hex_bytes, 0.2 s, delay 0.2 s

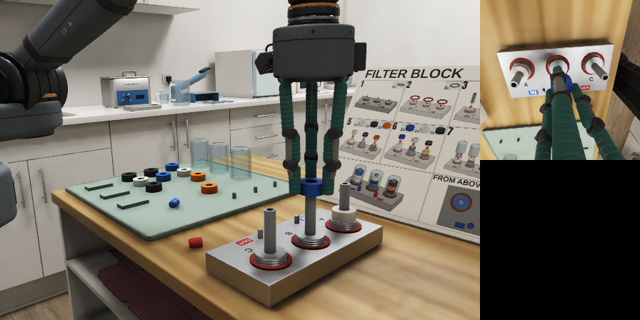R 93 150 522, 1 100 0, -15 0 -99, 33. Base. Camera 267, 0 22 98, 100 2 0

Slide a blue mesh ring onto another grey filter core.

7FE7FC83D800800800C57800800800
